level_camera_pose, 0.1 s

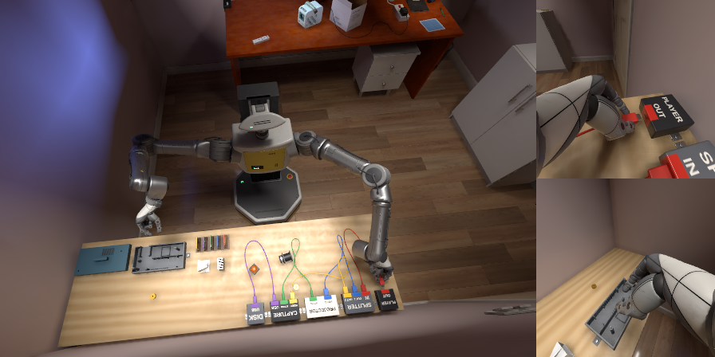R -556 1091 287, 20 82 -53, -93 0 -35, 12, tips 15 31 134, 16 71 136, 7 47 80, -11 44 71. L 508 1300 99, 6 82 -58, -99 -5 -16, 6, tips 16 -35 134, 17 -66 135, 7 -49 68, -11 -46 60. Base. Camera 1335, -3 89 45, 100 3 0
R361773322520582447407500465012t500500500i500500500m500500500r500500500 L627825275506582442401495484006t500500500i500500500m500500500r500500500 B500500500

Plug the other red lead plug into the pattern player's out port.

Rr500500499 L627825274505582443401496485000t502476491i504524490
